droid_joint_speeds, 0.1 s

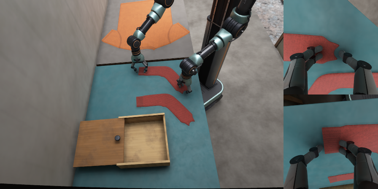R joints 27 -7 39 5 -62 -143, 535 -116 20, 6 20 -98, -81 59 7, 42, tips 0 -30 146, 12 29 147, -12 29 147. L joints -1 -4 78 -2 -77 -94, 397 198 18, -1 -4 -100, 8 100 -4, 42, tips 0 30 146, 12 -29 147, -12 -29 147. Torso joints 923. Base. Camera 880 641 1013, -20 -49 -85, -82 56 -13

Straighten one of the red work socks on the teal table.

[-0.12, -0.04, 0.19, -0.05, -0.06, 0.03, 0.70, 0.000, 0.032, -0.001, 0.000, -0.032, -0.001, 0.000, -0.034, -0.001, 0.00, -0.04, -0.03, -0.04, 0.03, 0.01, 0.70, 0.000, -0.031, -0.001, 0.000, 0.023, -0.001, 0.000, 0.023, -0.001, 0.000, 0.000, 0.000, 0.00]
